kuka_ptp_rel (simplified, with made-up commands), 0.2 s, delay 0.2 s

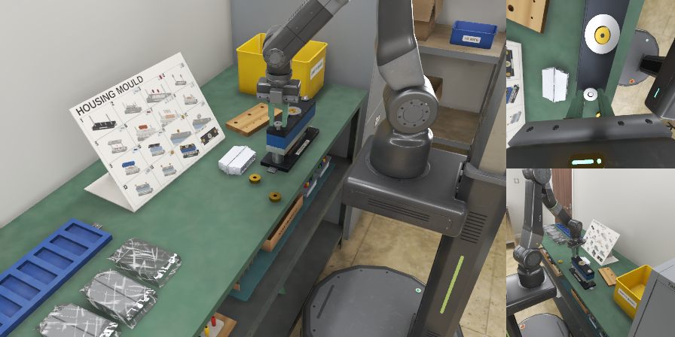R joints -19 23 115 0 41 -86, 389 44 148, 0 0 -100, -97 -26 0, 24. Torso joints 519. Base. Camera -60 1014 761, 39 -71 -59, -88 -47 -2

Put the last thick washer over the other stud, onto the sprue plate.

PTP_REL {A1 0.10, A2 0.73, A3 0.25, A4 -0.01, A5 -0.98, A6 -0.09}
GRIP(0.4)
